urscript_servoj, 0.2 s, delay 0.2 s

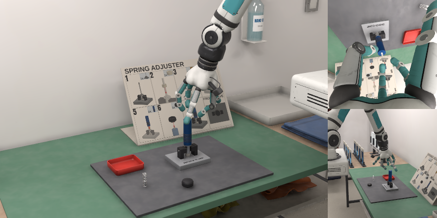R joints -35 31 118 0 13 1, 500 307 961, 25 18 -95, 79 53 31, 44, tips 0 -30 147, 113 -37 129, 18 24 147, -17 24 146, -112 -37 130. Torso joints 779. Camera -652 934 1417, 86 -39 -33, -42 -91 -2
servoj([-0.6093, 0.5435, 2.0580, -0.0069, 0.2238, 0.0184])
rq_move(185)
set_thumb([0.000, -0.030, 0.147])
set_index([0.113, -0.037, 0.129])
set_middle([0.018, 0.024, 0.147])
set_ring([-0.017, 0.024, 0.146])
set_little([-0.112, -0.037, 0.130])
set_torso([0.779])

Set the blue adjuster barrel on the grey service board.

servoj([-0.5972, 0.5404, 2.0549, -0.0112, 0.2236, 0.0089])
rq_move(184)
set_index([0.112, -0.037, 0.130])
set_ring([-0.017, 0.023, 0.146])
set_little([-0.113, -0.037, 0.129])
